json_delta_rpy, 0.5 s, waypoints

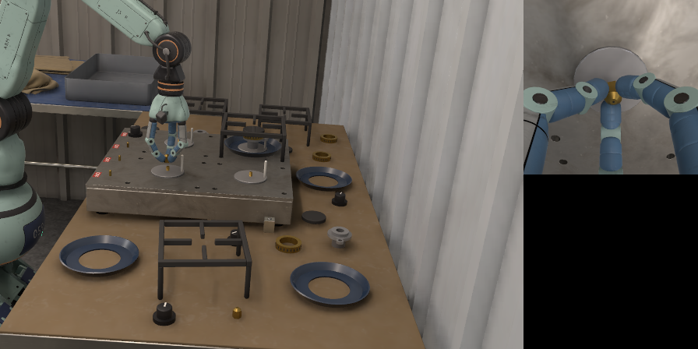R 386 -74 127, -2 -5 -100, -84 55 -1, 9, tips 0 -11 146, 12 6 146, -12 7 146. Base. Camera 593 -1475 659, 1 93 -37, 100 2 7

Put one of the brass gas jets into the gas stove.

{"arm": {"position": {"x": 1.6, "y": 5.0, "z": -9.6}, "grip": 0.00, "thumb": {"thumb_x": 0.0, "thumb_y": 10.3, "thumb_z": -5.4}, "index": {"index_x": -17.0, "index_y": -9.0, "index_z": -10.0}, "middle": {"middle_x": 17.5, "middle_y": -6.8, "middle_z": -10.0}}}
